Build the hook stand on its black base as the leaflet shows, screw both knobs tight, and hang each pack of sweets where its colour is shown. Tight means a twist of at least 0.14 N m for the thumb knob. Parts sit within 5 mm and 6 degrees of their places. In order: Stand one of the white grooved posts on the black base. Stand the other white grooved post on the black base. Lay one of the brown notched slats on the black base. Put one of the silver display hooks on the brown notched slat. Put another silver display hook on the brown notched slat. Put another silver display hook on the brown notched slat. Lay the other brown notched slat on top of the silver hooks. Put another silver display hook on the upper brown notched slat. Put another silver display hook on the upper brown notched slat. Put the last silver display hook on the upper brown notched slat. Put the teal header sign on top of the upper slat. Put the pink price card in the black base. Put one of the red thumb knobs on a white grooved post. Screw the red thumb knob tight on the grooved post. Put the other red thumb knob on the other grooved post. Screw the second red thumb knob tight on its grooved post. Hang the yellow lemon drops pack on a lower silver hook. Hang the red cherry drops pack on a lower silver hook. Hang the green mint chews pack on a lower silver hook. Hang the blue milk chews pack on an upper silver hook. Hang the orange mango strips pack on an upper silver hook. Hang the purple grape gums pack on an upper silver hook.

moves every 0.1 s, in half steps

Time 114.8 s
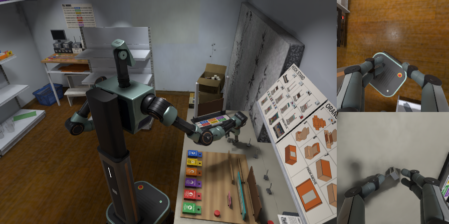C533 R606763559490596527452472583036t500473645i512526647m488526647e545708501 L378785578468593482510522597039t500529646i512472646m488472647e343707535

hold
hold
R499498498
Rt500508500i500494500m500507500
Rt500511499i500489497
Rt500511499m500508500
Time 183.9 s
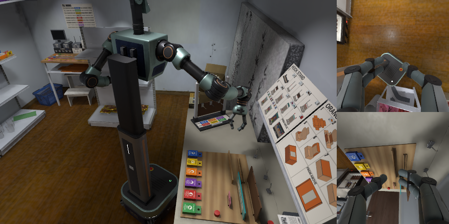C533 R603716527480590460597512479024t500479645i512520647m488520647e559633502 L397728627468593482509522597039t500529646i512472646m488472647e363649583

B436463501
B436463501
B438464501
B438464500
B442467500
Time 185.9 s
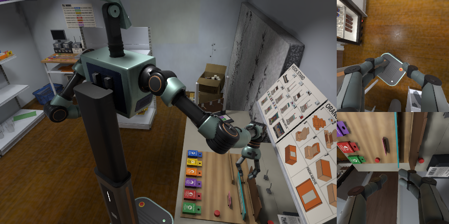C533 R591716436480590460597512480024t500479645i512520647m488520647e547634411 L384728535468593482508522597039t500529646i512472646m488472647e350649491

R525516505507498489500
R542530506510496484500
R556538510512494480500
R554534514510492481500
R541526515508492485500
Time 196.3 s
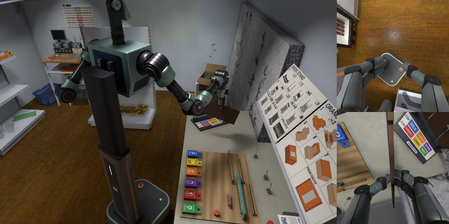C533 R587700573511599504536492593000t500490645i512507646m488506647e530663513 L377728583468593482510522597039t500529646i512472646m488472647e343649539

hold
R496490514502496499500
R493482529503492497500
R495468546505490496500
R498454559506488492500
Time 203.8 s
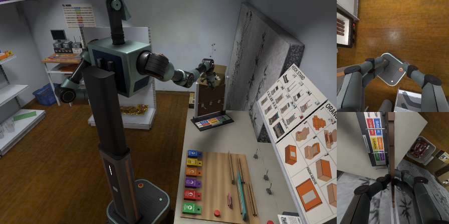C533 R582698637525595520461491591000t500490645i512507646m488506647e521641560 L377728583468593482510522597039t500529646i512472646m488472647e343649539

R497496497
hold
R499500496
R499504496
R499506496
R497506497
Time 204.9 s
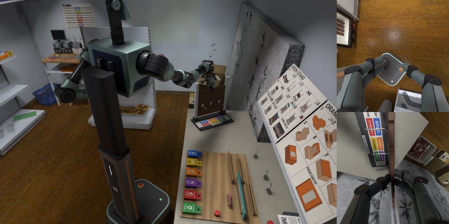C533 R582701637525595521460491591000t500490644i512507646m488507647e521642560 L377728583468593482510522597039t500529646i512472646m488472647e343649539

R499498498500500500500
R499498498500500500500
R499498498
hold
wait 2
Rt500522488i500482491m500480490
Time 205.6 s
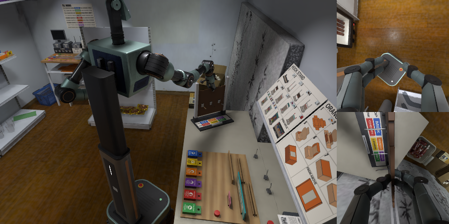C533 R582701637525595520460491591000t500490644i512507646m488507647e521642560 L377728583468593482510522597039t500529646i512472646m488472647e343649539

R499498496498500501500t500509496i500493497m500492497
Rt500499500i500501500m500501500
Rt500498500i500502500m500502500
Rt500497500i500503500m500503500
Rt500497500i500504500m500504500
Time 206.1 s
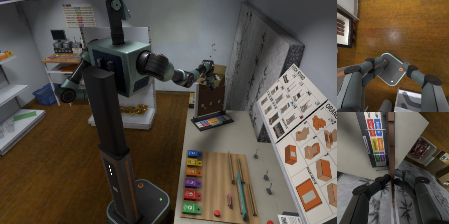C533 R582701637525595520460492591006t500487645i512510646m488510647e522641560 L377728583468593482510522597039t500529646i512472646m488472647e343649539

R499498498t500489500i500511500m500513499
Rt500492500m500511499
Ri500508500
Rm500503500
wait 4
R499496498
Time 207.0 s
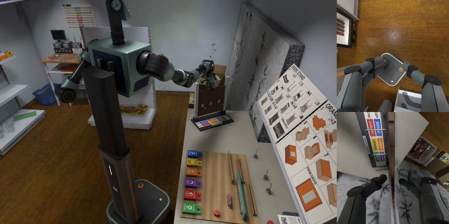C533 R582701637525595520460491591025t500478645i512521646m488521646e522641561 L377728583468593482510522597039t500529646i512472646m488472647e343649539

R499488498
R497476497
R499464496
R500458497
R500462497
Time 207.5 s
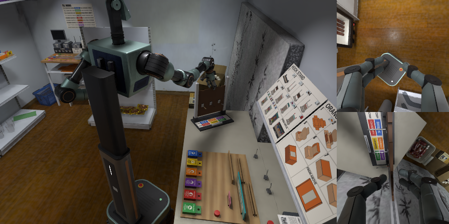C533 R582694637525595520460491591025t500478645i512521646m488521646e521641560 L377728583468593482510522597039t500529646i512472646m488472647e343649539

R499470498
R499482498
hold
hold
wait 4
R499500496
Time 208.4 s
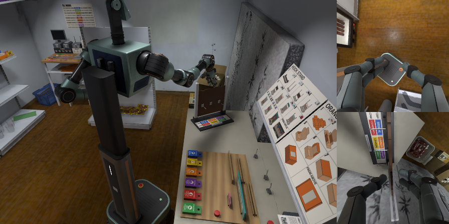C533 R582690637525595520460491591025t500478645i512521646m488521646e521641561 L377728583468593482510522597039t500529646i512472646m488472647e343649539

hold
R500498497
hold
hold
R508492491503510500500t500495500i500505500m500505500
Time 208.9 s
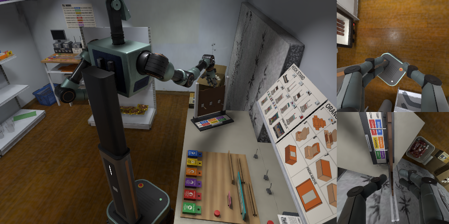C533 R582691637525595520460491591025t500478645i512521646m488521646e522641561 L377728583468593482510522597039t500529646i512472646m488472647e343649539

R521484482507522502500
R537484466508536504500
R548490449512548505500
R557504428514556507500
R560516413514558507500
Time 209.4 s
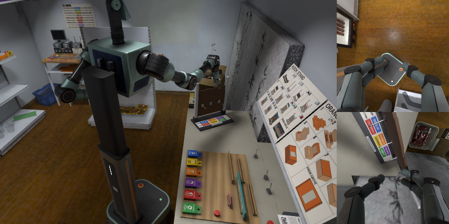C533 R592689627528594518495482598035t500473645i512525646m488525646e526644555 L377728583468593482510522597039t500529646i512472646m488472647e343649539

R556524405511556507500
R549528406510550505500
R543524414507542502500
R536516425504534499500
R527508446502526499500
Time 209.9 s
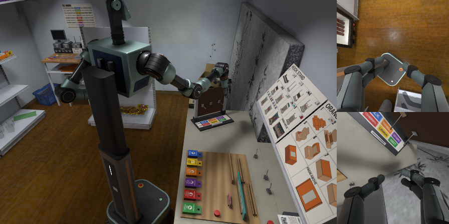C533 R606695604532594513537475589035t500473645i512526646m488525646e532652540 L377728583468593482510522597039t500529646i512472646m488472647e343649539

R517504465500518500500
R509500482
hold
hold
hold
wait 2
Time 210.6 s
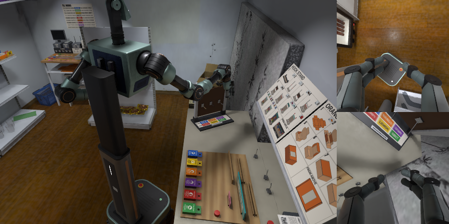C533 R608696599533594511544475586035t500473645i512526646m488525646e533652537 L377728583468593482510522597039t500529646i512472646m488472647e343649539

R497496500
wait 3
R499500498 L499502498
R499510498e498512501 L499512498e500512500
R499524498e498526501 L499524498e500526500
R497536500e498540501 L499536498e500540500
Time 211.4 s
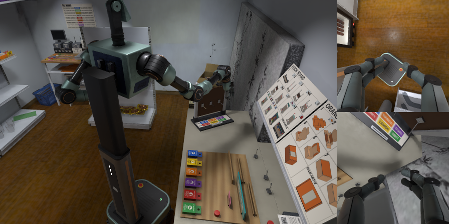C533 R608699599533594511544475586035t500473645i512526646m488525646e533655537 L377731583468593482510522597039t500529646i512472646m488472647e343652539

R497546500e498546501 L499546498e503546500
R499552498e497548500 L499554498e503550500
R499548498e499546498 L499550498e503548500
R499546498e500546500 L499548498e501546502
R499542498e500544500 L499544498e501544502
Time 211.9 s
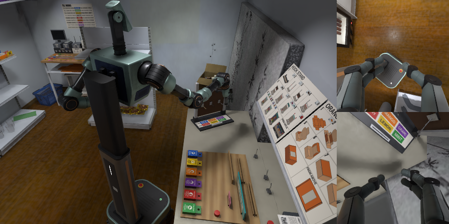C533 R608712599533594511544475586035t500473645i512526646m488525646e533667537 L377744583468593482510522597039t500529646i512472646m488472647e343664539

R499542498e500544500 L499542498e501544502
R499542498e500544500 L500542500e501544502
R499540498e500544500 L499542498e500544500
R499542498e500544500 L499544498e500544500
R499540498e500544500 L499542498e498544501
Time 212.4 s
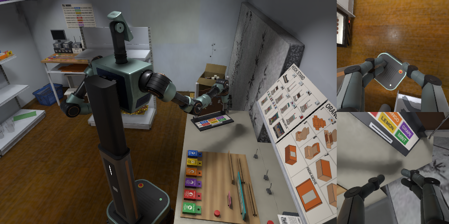C533 R608724599533594511544475586035t500473645i512526646m488525646e533679537 L377756583468593482510522597039t500529646i512472646m488472647e343676539

R499544498e500546500 L497544500e501546502
R499538498e500544500 L497540500e498544501
R499530498e500542500 L499532498e496540501
R499516498e500530500 L499520498e496528501
hold
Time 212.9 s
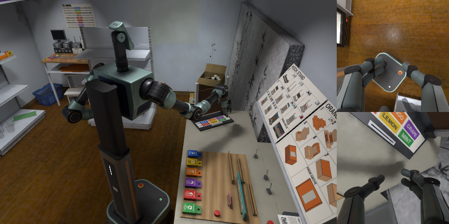C533 R608733599533594511544475586035t500473645i512526646m488525646e533690537 L377765583468593482510522597039t500529646i512472646m488472647e343687539

L499500498
hold
hold
R506506485502510499500
R515512469504520499500
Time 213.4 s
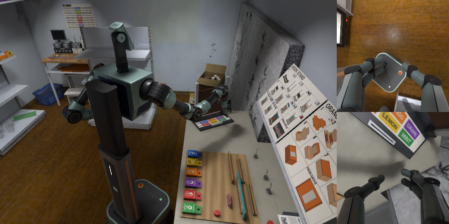C533 R608734598533594510546474585035t500473645i512526646m488525646e533690537 L377765583468593482510522597039t500529646i512472646m488472647e343687539

R527522446509532498500
R539528428510542497500
R543532411513552497500
R545530402516556494500
R547528392518560493500
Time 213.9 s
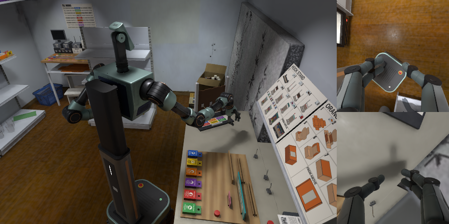C533 R619741578539592505575465557035t500473645i512526646m488525646e536693523 L377765583468593482510522597039t500529646i512472646m488472647e343687539

R549522393518560493500
R546516393518560490500
R543512393519560489500
R542504391521558488500
R542498389521558485500
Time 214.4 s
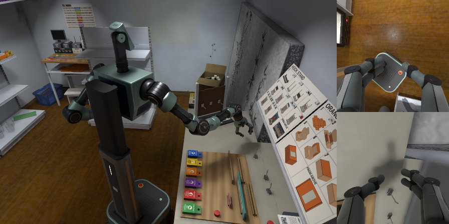C533 R632746549548588496588452503035t500473645i512526646m488525646e540693504 L377765583468593482510522597039t500529646i512472646m488472647e343687539

R539492394523556483500
R534488403523552483500
R526486423520540486500
R517486446515530490500
R510490471508518494500
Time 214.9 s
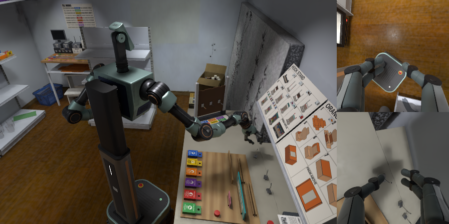C533 R640743526556582490573446459035t500473645i512526646m488525646e541689488 L377765583468593482510522597039t500529646i512472646m488472647e343687539

R501494489
hold
R499496498500500500500
hold
hold
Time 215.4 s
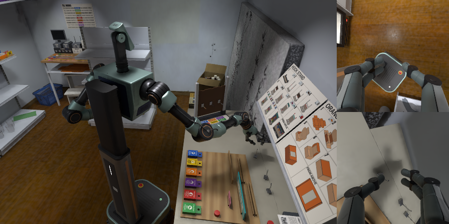C533 R641743525556582490572445456035t500473645i512526646m488525646e542689487 L377765583468593482510522597039t500529646i512472646m488472647e343687539

R513502497502502499500
R529510491
R535526486504502499500
R533540483504502499500
R514542480502502499500
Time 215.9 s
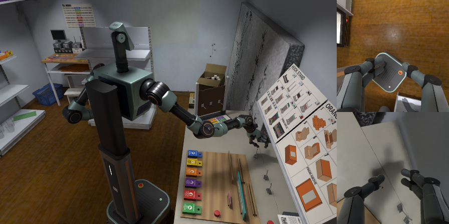C533 R648748522556582491571446454035t500473645i512526646m488525646e544688493 L377765583468593482510522597039t500529646i512472646m488472647e343687539

R493534477
R478522471
R477508470
R479504468
R478504471
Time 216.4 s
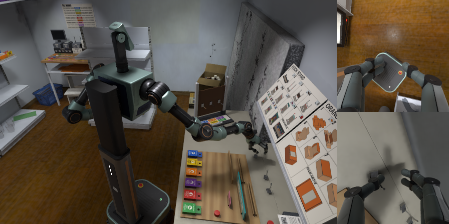C533 R644754515557582490570446454035t500473645i512526646m488525646e541689487 L377765583468593482510522597039t500529646i512472646m488472647e343687539

R478504471
R478504471
R478506471
R477510472
R476514478
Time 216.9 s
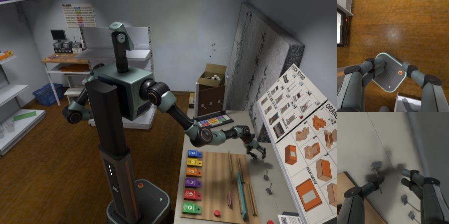C533 R639757507557582490570446454035t500473645i512526646m488525646e538688476 L377765583468593482510522597039t500529646i512472646m488472647e343687539

R477514482
R484498493498494501500
R490476503494486502500
R491470511488472508500
R488478513481460511500
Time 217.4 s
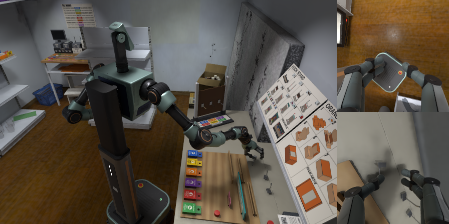C533 R635755506556583493576446464035t500473645i512526646m488525646e537685470 L377765583468593482510522597039t500529646i512472646m488472647e343687539

R486482514479454512500
R486484514479452512500
R488482513479452512500
R486482514479454512500
R486482514479454512500
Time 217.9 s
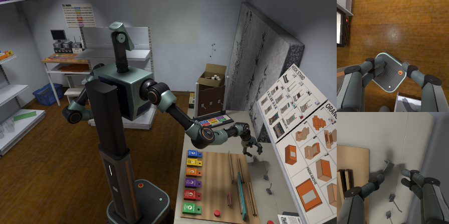C533 R632751510548588498587453510035t500473645i512526646m488525646e539681468 L377765583468593482510522597039t500529646i512472646m488472647e343687539

R486482514478454511500
R489484512482460510500
R491488511486468509500
R494492505491480505500
hold
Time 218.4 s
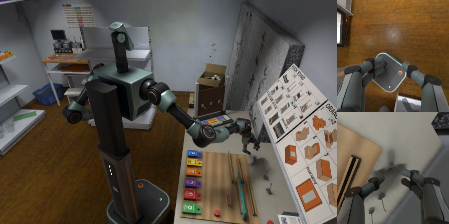C533 R629749513541591500582463544035t500473645i512526646m488525646e541680469 L377765583468593482510522597039t500529646i512472646m488472647e343687539

R497496500498498501500
hold
hold
hold
R503510500
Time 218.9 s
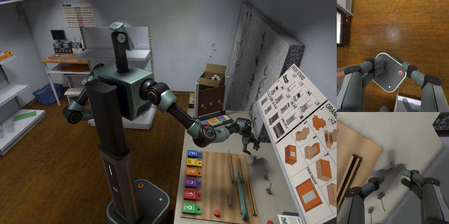C533 R629749513540592500582464545035t500473645i512526646m488525646e541679469 L377765583468593482510522597039t500529646i512472646m488472647e343687539

R509522498499498498500
R516534497499496498500
R519540497500494497500
R517540499
R514534498
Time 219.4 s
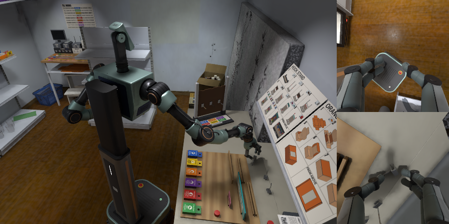C533 R634759512541591501580464548035t500473645i512526646m488525646e541685476 L377765583468593482510522597039t500529646i512472646m488472647e343687539

R513528500
R508524501
R504512502500500500500
hold
hold
hold
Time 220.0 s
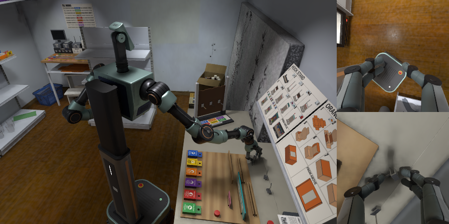C533 R636763512541591501580464548035t500473645i512526646m488525646e541687482 L377765583468593482510522597039t500529646i512472646m488472647e343687539

R497498500t500505502i500495501m500509500
Rt500510499i500489497
Rt500511499m500509501
Rt500512497i500489496m500507500
Rt500511498i500491498m500504500
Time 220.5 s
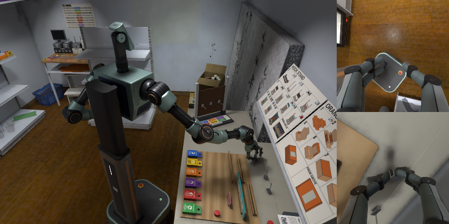C533 R636763512541591501580464548022t500486644i512514643m488536647e541687482 L377765583468593482510522597039t500529646i512472646m488472647e343687539

Rt500510498i500492499
Rt500510498i500492498
Rt500510498i500491497
Rt500510497
Rt500510496
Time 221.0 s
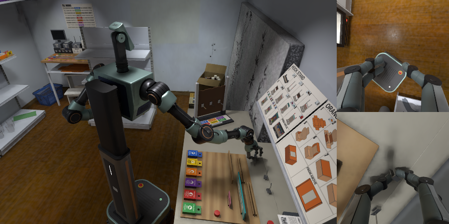C533 R636763512541591501580464548017t500492645i512513645m488537647e541687482 L377765583468593482510522597039t500529646i512472646m488472647e343687539

hold
hold
R497480500
R497464500
R498458501
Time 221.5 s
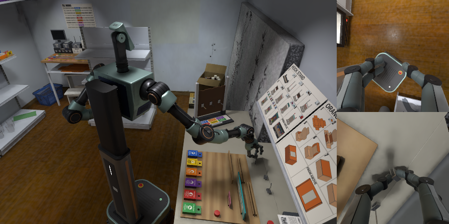C533 R636759512541591501580464548016t500492644i512514645m488537647e541686480 L377765583468593482510522597039t500529646i512472646m488472647e343687539

R498464501
R497476500
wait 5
R498496501
hold
hold
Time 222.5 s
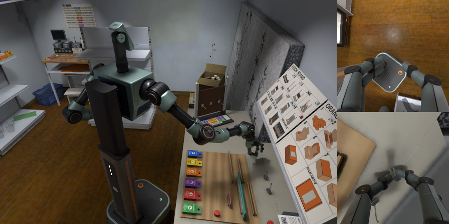C533 R636755512541591501580464548016t500492644i512514645m488537647e542684478 L377765583468593482510522597039t500529646i512472646m488472647e343687539

hold
R493494516494498502500
R488492536491494505500
R482486562485490507500
R476478580481488508500
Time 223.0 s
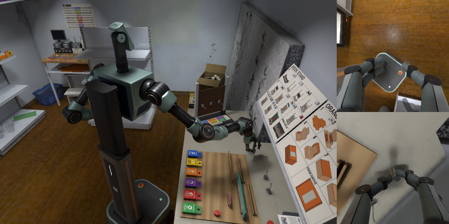C533 R633753521537593495579471554016t500492644i512514645m488537647e542687484 L377765583468593482510522597039t500529646i512472646m488472647e343687539

R472472600481486508500
R468472608484486506500
R466470612487484506500
R465466608491484505500
R465462608495486504500
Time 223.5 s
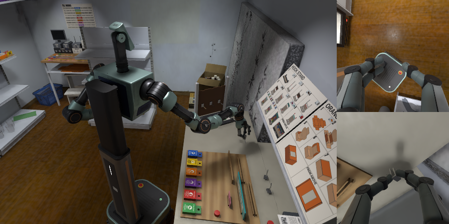C533 R625746550533594489572483568016t500492644i512514645m488537647e541691508 L377765583468593482510522597039t500529646i512472646m488472647e343687539

R467458604497486503500
R468450605496484501500
R470444601497486500500
R472438597500486497500
R472432591500486494500
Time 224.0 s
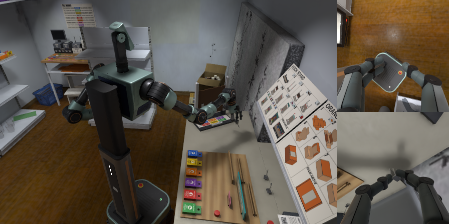C533 R618732577534594492562484577016t500492644i512514645m488537647e539689528 L377765583468593482510522597039t500529646i512472646m488472647e343687539

R476424586500488494500
R478420582501490492500
R476416580501488492500
R471418580502488493500
R458426580502486496500
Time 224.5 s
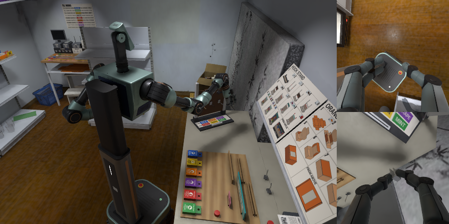C533 R611711599541591497552480583016t500492644i512514645m488537647e535682545 L377765583468593482510522597039t500529646i512472646m488472647e343687539

R442440580501484502500
R432448581503482503500
R431450579503482503500
R430446578501482502500
R429442573501482502500
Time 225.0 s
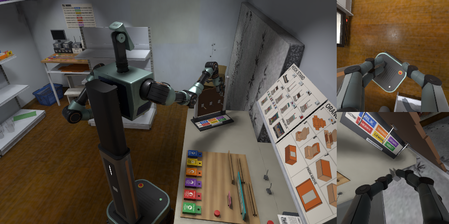C533 R594697621539592504538480590016t500492644i512514645m488537647e527675559 L377765583468593482510522597039t500529646i512472646m488472647e343687539

R431444567503482500500
R434450561502484499500
R448462547500486500500
R459474535500490500500
R477488517500494500500
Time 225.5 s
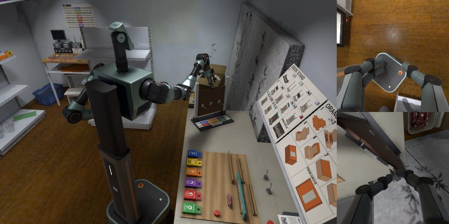C533 R580687635539592510527479594016t500492644i512514645m488537647e519668568 L377765583468593482510522597039t500529646i512472646m488472647e343687539

R491496505
R499498498
hold
hold
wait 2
R499498496
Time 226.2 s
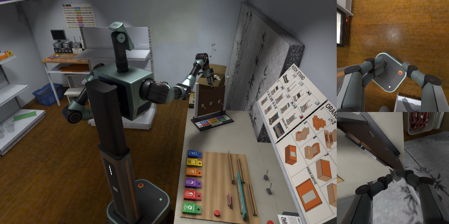C533 R579687635538592510526479594016t500492644i512514645m488537647e519668569 L377765583468593482510522597039t500529646i512472646m488472647e343687539

R500498494
hold
hold
hold
R499500496500500497500
R499504496
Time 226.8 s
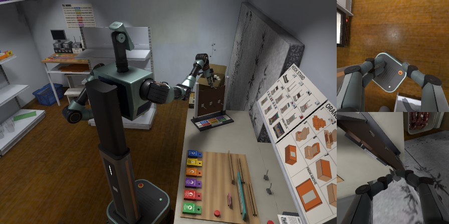C533 R580688635539591510526479594016t500492644i512514645m488537647e518669569 L377765583468593482510522597039t500529646i512472646m488472647e343687539

R499508496
R500508494500500497500
R502508493
R502508493500500497500
R502508496500500497500
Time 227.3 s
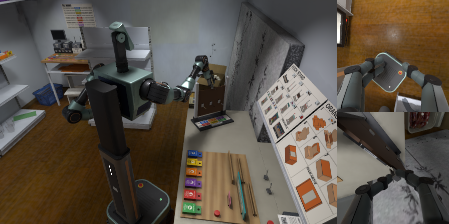C533 R580690634541591510525478594016t500492644i512514645m488537647e517671568 L377765583468593482510522597039t500529646i512472646m488472647e343687539

R500510497
R499508498
R497504500
R498500501
R498498501
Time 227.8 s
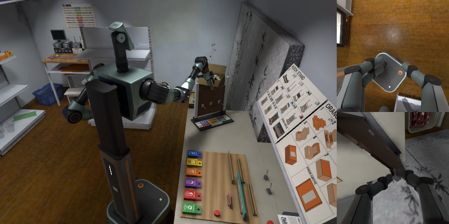C533 R580692634542590510525478594016t500492644i512514645m488537647e517672568 L377765583468593482510522597039t500529646i512472646m488472647e343687539

R498500501
R499504498
R497506497
R499508496
R500510497
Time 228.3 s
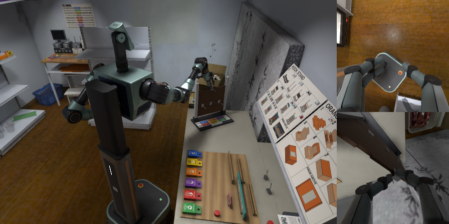C533 R580694635542590510525478594016t500492644i512514645m488537647e516673567 L377765583468593482510522597039t500529646i512472646m488472647e343687539

R500510497
R500508497
R500508497
R500508497
R497508497
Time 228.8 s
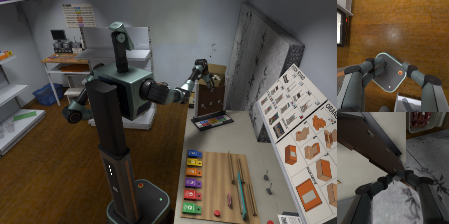C533 R580697635542590510525478594016t500492644i512514645m488537647e516674567 L377765583468593482510522597039t500529646i512472646m488472647e343687539

R497508497
R499508498
R500508497
hold
hold
